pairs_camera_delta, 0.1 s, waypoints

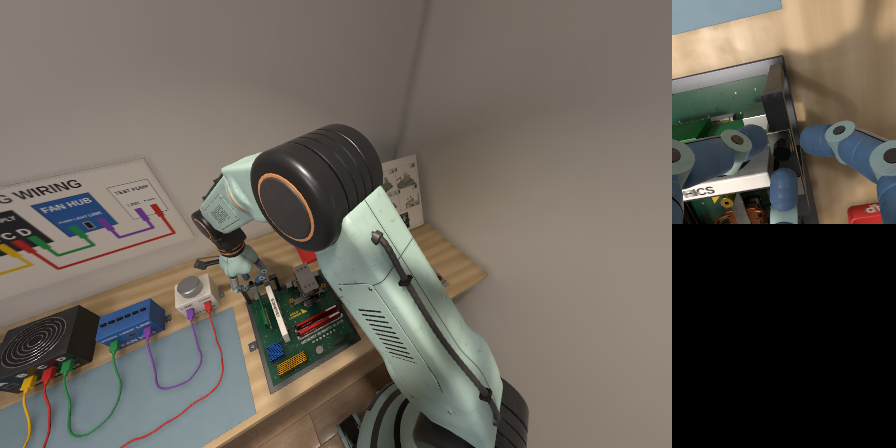R -253 167 658, 0 71 70, 24 -68 69, 24, tips 0 -20 146, 17 10 146, -18 10 147. Base. Camera 697, 0 -71 -70

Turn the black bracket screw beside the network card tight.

position x=+1 y=+0 z=+0 rotation rx=+0.0 ry=-28.0 rz=-27.8 grip=-1 thumb thumb_x=+0 thumb_y=+0 thumb_z=+0 index index_x=+0 index_y=+0 index_z=+0 middle middle_x=+1 middle_y=-1 middle_z=+0 | base forward=-1 left=+0 turn_left=+0.0
